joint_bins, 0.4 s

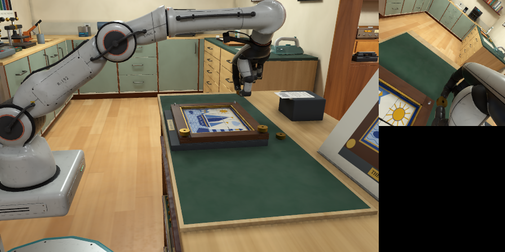R joints 0 47 40 0 113 -125, 737 129 72, 1 0 -100, 0 100 0, 8, tips 25 46 154, 26 88 156, 9 64 89, -15 61 80, -31 59 73. Torso joints 330. Base. Camera 427 -855 346, 12 93 -36, 99 -13 1

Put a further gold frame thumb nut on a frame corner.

128 109 168 140 104 127 0 128 128 128 128 128 128 128 128 128 128 128 128 128 128 128 128 128 128 128
